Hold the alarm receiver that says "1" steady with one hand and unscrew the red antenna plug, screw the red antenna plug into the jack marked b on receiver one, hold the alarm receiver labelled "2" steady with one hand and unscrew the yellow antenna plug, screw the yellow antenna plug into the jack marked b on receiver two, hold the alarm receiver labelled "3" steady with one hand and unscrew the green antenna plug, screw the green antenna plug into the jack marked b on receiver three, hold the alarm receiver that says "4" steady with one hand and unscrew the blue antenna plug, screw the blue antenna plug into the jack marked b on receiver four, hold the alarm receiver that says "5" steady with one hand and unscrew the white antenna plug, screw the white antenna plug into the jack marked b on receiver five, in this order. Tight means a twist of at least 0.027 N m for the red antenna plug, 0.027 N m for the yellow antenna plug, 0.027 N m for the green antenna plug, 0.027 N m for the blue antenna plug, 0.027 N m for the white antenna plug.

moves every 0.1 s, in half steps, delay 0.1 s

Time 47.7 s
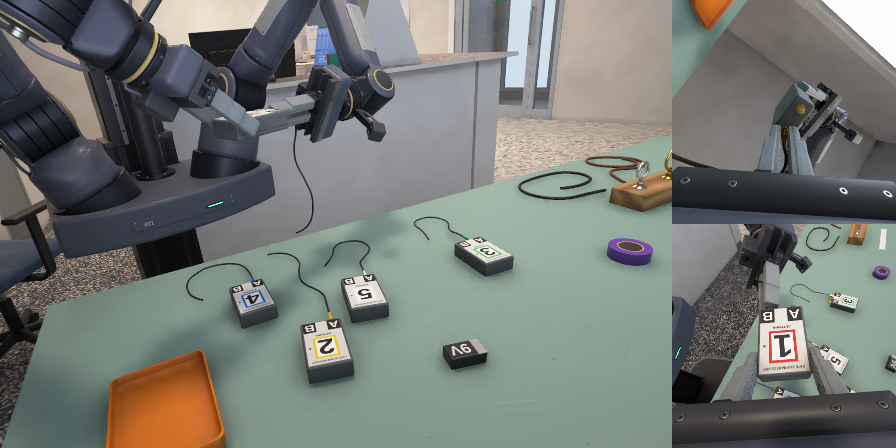C523 R467522386550566556575500434054e374457392 L475522402433500425538414466007e496461492

L498500502466500462500
L498500502434500424500
L498498502420500408500
L498498502420500408500
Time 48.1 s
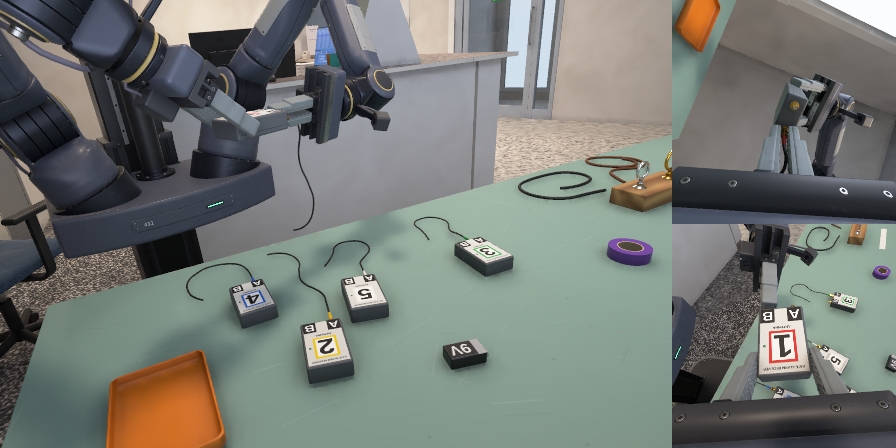C523 R467522386550566556575500434054e374457392 L475522402434500425505400496007e497461493

L498498502420500408500
L498498500420500408500
L498498500418500408500
L498498502420500410500
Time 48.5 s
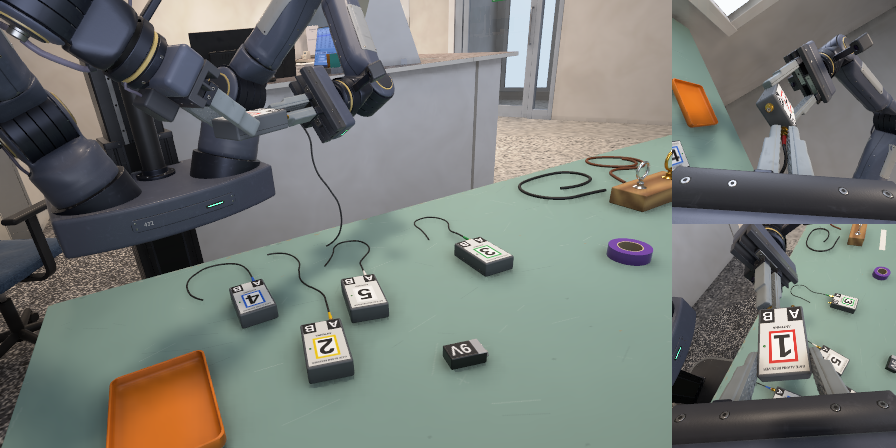C523 R467522386550566556575500434054e374457392 L475522401434501425445432549007e499462494

L498498502418500408500
L498498502418500406500
L498498502418502408500
L498498502418502406500
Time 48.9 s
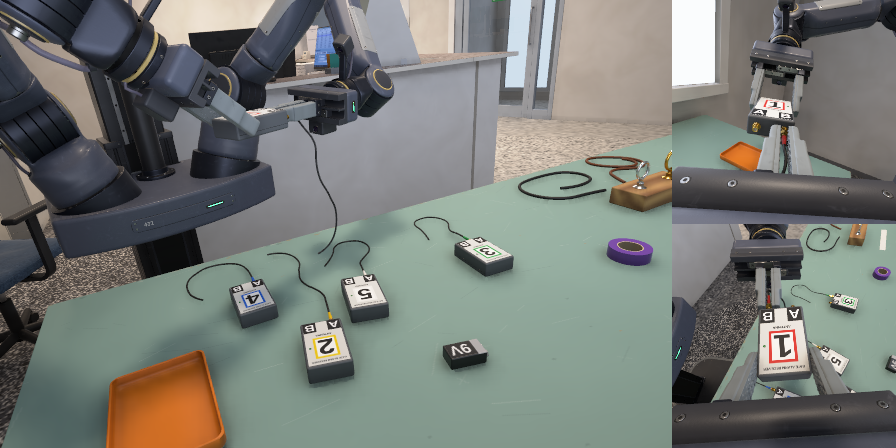C523 R467522386550566556575500434054e374457392 L475522401434500425426516565007e500464496

L498498502420500408500
L496498502420500408500
L496498502420500408500
L498498502420500408500
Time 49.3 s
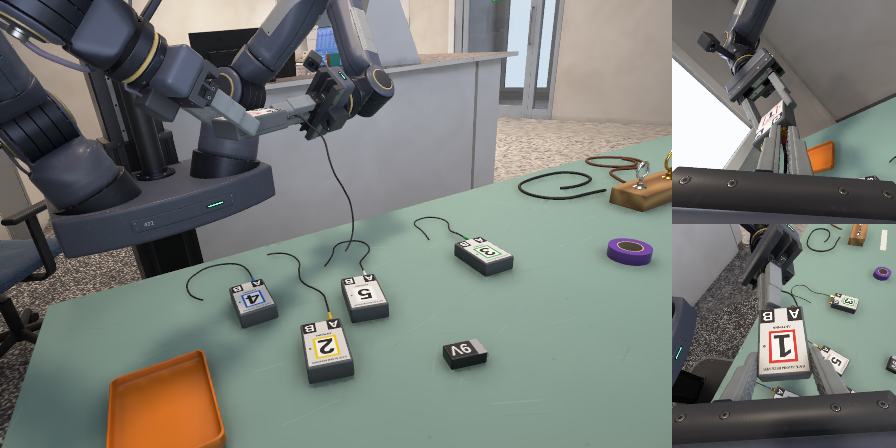C523 R467522386549566557575500434054e374457392 L475522401434500425463587533007e502465499

L498498502420502408500
L498500502418502406500
L496500502418500406500
L496498502420500408500
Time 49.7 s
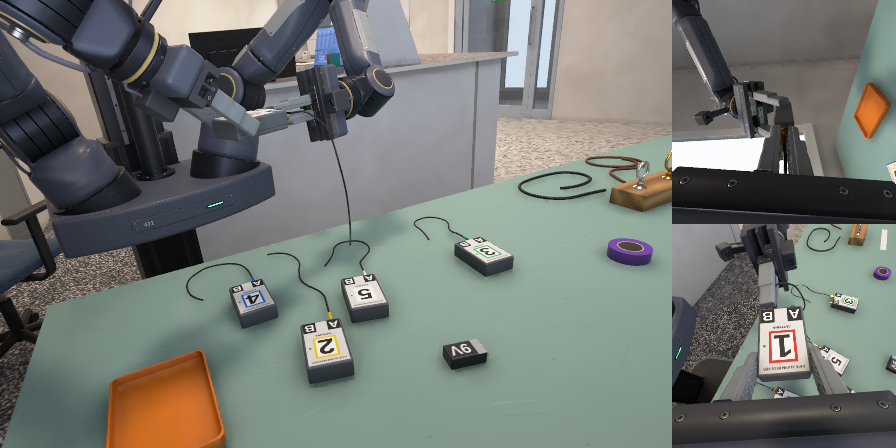C523 R467522386549566556575500434054e374457392 L475522401434500425528593475007e504467501

L498498502420500408500
L498498502422500410500
L498500502432500420500
L498500502444500434510
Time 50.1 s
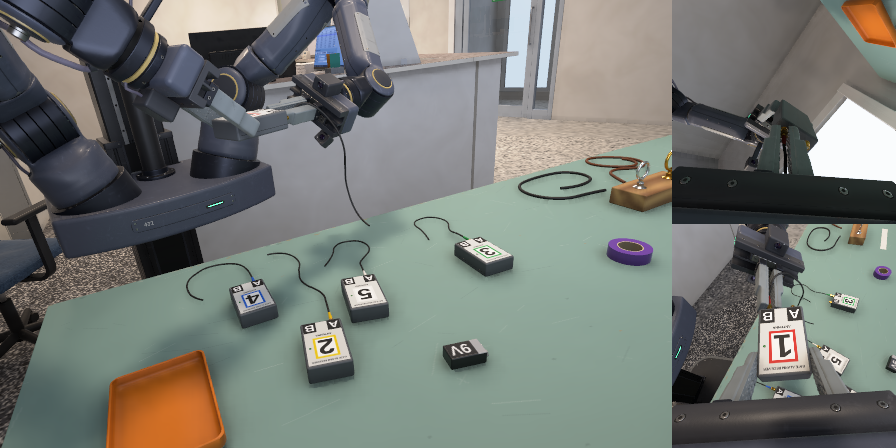C523 R467522386549566556575500434054e374457392 L475522401434500425571532437007e506470504

L498500502466502460507
hold
L496498502498500498500
hold
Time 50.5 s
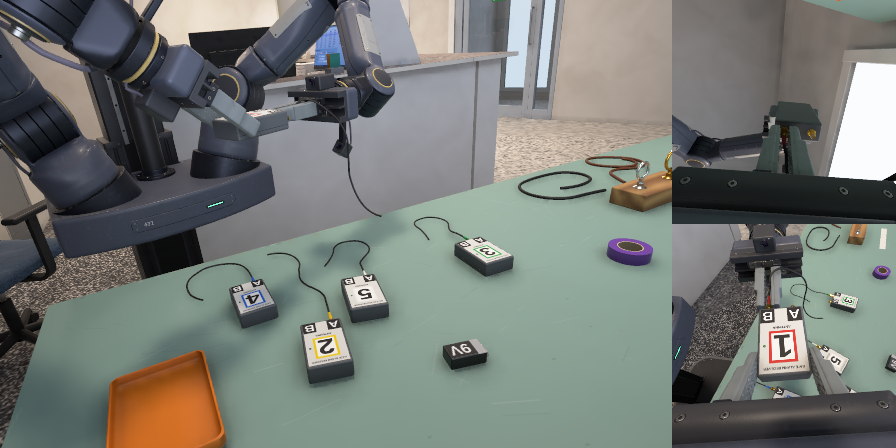C523 R467522386550566556575500434054e374457392 L475522402433500425575500433017e507471505

hold
hold
hold
L498498500532500538500
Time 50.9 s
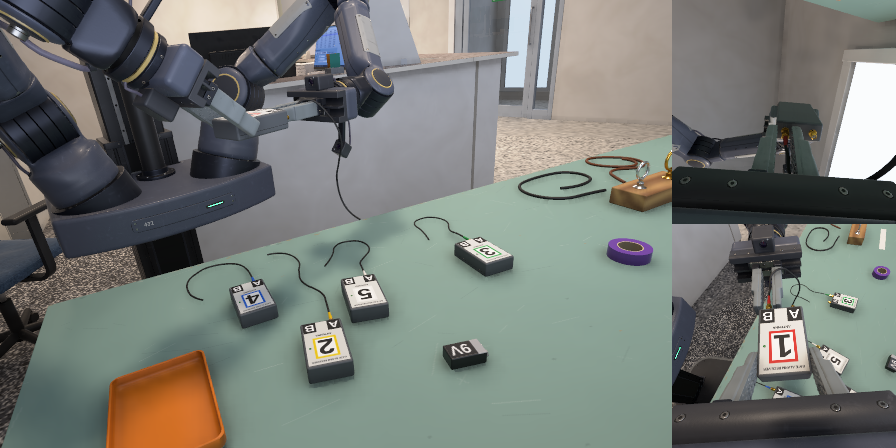C523 R467522386550566556575500434054e374457392 L475522402434500425575500434014e507471505

L498498500566500574500
L498498500580500590500
L498498502580500592500
L498500502580500594500
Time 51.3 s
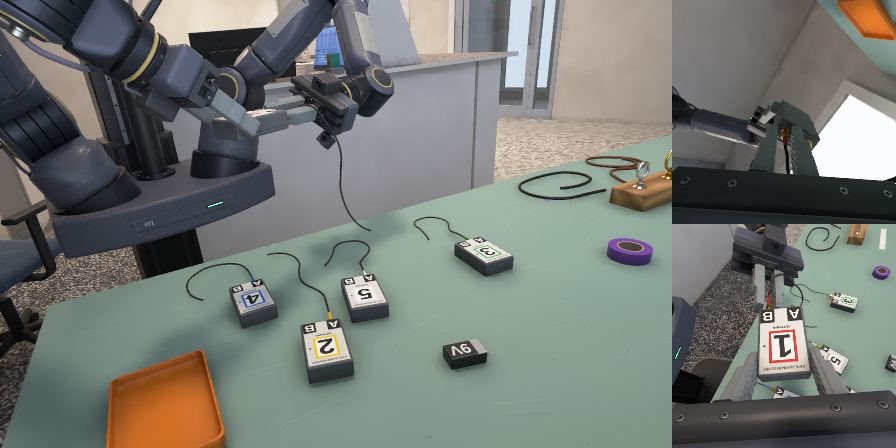C523 R467522386550566556575500434054e374457392 L475522401434500425558563449014e505468502

L498500500580500592500
L498498500582500592500
L498498502580500590500
L498498502580500592500
